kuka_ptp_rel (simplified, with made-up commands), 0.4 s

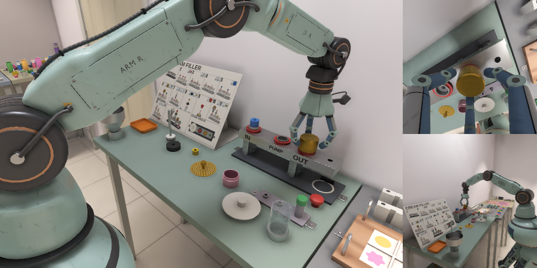R joints 38 51 57 5 65 132, 509 -407 145, 0 -1 -100, -99 -14 0, 59, tips 0 -37 146, 33 19 147, -33 19 147. Torso joints 285. Base. Camera -219 -378 519, 81 35 -48, 40 -92 0

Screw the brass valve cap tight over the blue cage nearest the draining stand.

PTP_REL {A1 0.05, A2 0.08, A3 -0.08, A4 0.01, A5 0.15, A6 -50.02}
GRIP(60.2)
